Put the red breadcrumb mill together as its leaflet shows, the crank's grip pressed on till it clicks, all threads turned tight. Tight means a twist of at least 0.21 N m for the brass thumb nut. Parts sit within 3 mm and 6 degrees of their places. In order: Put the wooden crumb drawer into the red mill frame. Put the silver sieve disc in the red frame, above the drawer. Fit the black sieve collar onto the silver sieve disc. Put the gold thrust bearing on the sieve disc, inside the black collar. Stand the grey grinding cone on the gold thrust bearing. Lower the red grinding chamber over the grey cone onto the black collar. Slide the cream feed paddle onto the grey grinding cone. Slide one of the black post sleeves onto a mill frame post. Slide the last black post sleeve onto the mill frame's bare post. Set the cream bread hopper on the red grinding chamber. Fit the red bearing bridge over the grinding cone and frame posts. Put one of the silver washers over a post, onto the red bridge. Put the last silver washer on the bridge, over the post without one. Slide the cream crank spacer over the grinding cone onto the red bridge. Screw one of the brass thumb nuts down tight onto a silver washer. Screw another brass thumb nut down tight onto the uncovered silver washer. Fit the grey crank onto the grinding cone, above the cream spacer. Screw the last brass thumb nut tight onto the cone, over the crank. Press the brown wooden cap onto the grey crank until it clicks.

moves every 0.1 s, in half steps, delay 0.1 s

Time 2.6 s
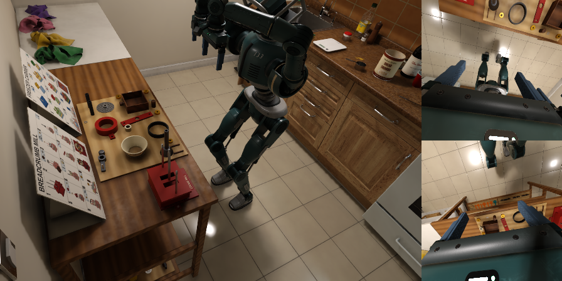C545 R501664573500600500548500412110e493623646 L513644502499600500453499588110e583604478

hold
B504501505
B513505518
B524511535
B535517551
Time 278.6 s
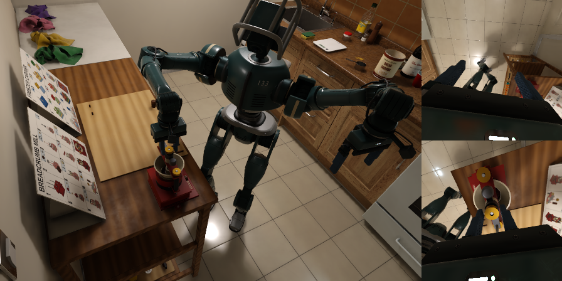C545 R480690419502600499416501446037e455642490 L611644375500600499405499469110e648622432

R500502500498386502500
R500500500500386500500
R500500500500386500500
R500500500500386500500e498508500
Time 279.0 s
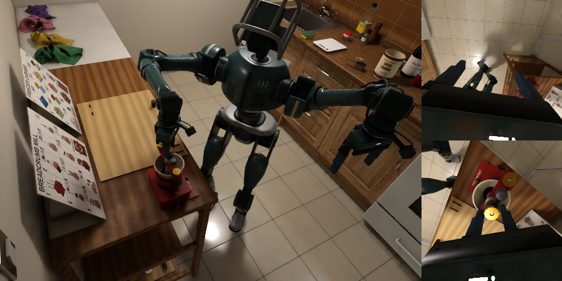C545 R480689419501600499484499401037e454645490 L611644375500600499405499469110e648622432

R500500500498386500500
R500500500498386500500
R500502500500386502500
R500500500500386502500
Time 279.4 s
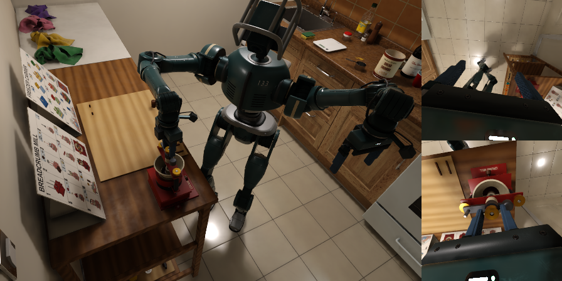C545 R480689419502600499564498423037e454647489 L611644375500600499405499469110e648622432

R502500500498394500500
R500500500498434500500
R500500500500476500500
hold
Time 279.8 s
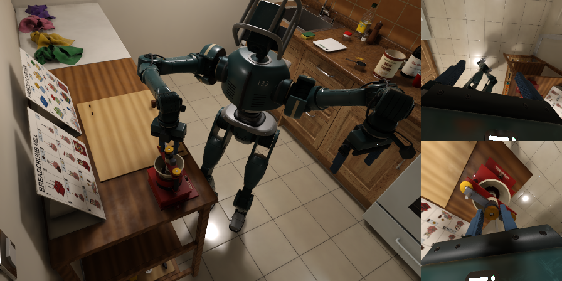C545 R480690419502600498598498482037e453649489 L611644375500600499405499469110e648622432

hold
R500500500500500500463
hold
hold
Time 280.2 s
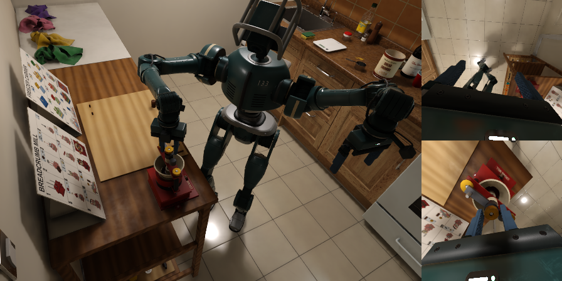C545 R480689419502600499599498484034e453649489 L611644375500600499405499469110e648622432

hold
R500500500500508500500
R500500500500548500500e502488502
R500500500500590500500
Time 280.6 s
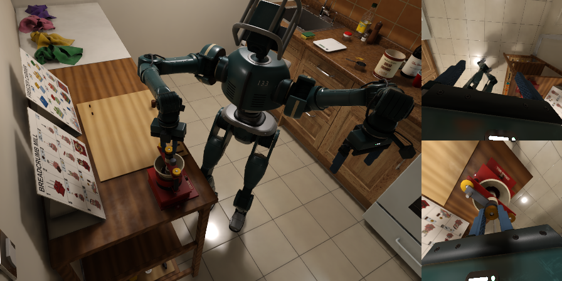C545 R480689419502600499598498482027e453649489 L611644375500600499405499469110e648622432

R500500500502610500500
R500500500502612498500
R500500500502612498500
R500500500502614498500
